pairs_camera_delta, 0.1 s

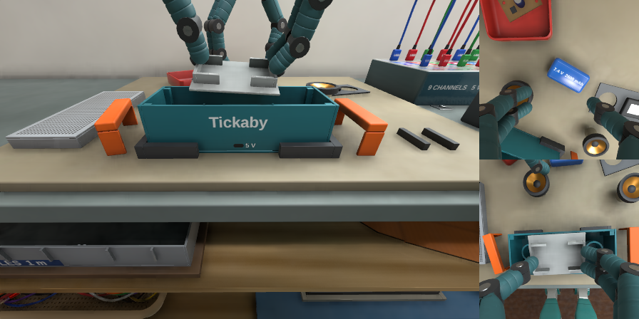R -1 -99 176, -6 67 74, 100 5 4, 54, tips 0 -35 145, 12 36 146, -12 36 147. L 13 -171 332, 1 83 56, 89 -26 37, 71, tips 0 45 146, 12 -43 147, -12 -43 147. Base. Head 0 33. Camera 118, 0 -83 -55

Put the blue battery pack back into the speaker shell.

R: position x=+1 y=+0 z=+0 rotation rx=-0.1 ry=-0.1 rz=+0.0 grip=-15 thumb thumb_x=+0 thumb_y=+16 thumb_z=-4 index index_x=+0 index_y=-10 index_z=-2 middle middle_x=+0 middle_y=-13 middle_z=-2 | L: position x=+1 y=-4 z=+19 rotation rx=+0.0 ry=+15.0 rz=+9.9 grip=+1 thumb thumb_x=+0 thumb_y=+0 thumb_z=+0 index index_x=+0 index_y=+0 index_z=+0 middle middle_x=+0 middle_y=+0 middle_z=+0 | base forward=+0 left=+0 turn_left=+0.0
